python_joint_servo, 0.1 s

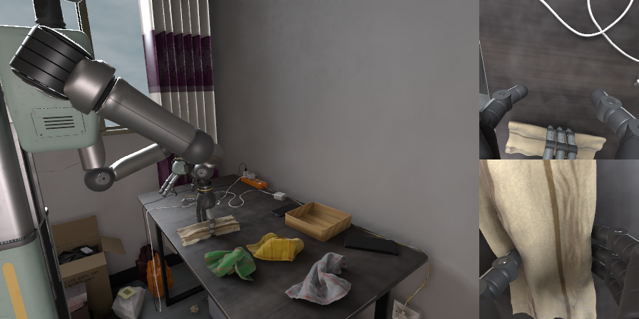R joints 54 -3 -86 60 -74 -33 60, 457 70 748, 0 0 -100, 6 100 0, 73, tips 0 -50 145, 23 40 147, 0 41 147, -23 43 147. L joints -1 -10 18 114 -25 -112 -166, 422 276 840, -1 0 -100, 99 15 -1, 69, tips 0 44 145, 23 -102 129, 0 -43 147, -23 -103 129. Torso joints 812. Base. Camera 146 -873 1255, 43 87 -23, 89 -45 -4
right.servo_j([0.946, -0.044, -1.501, 1.045, -1.294, -0.582, 1.039])
right.gripper.move(0.073)
right.move_thumb(0.000, -0.050, 0.145)
right.move_index(0.023, 0.040, 0.147)
right.move_middle(0.000, 0.041, 0.147)
right.move_ring(-0.023, 0.043, 0.147)
left.servo_j([-0.024, -0.176, 0.318, 1.988, -0.444, -1.948, -2.905])
left.gripper.move(0.069)
left.move_thumb(0.000, 0.044, 0.145)
left.move_index(0.023, -0.102, 0.129)
left.move_middle(0.000, -0.043, 0.147)
left.move_ring(-0.023, -0.103, 0.129)
torso.move(0.812)
base.move(0.000, 0.000, 0.000)

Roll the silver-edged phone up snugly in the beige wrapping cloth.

right.servo_j([0.925, -0.042, -1.468, 1.048, -1.307, -0.616, 1.167])
right.gripper.move(0.059)
right.move_thumb(0.000, -0.043, 0.145)
right.move_index(0.023, 0.037, 0.146)
right.move_middle(0.000, 0.037, 0.146)
right.move_ring(-0.023, 0.038, 0.147)
left.move_thumb(0.000, 0.045, 0.145)
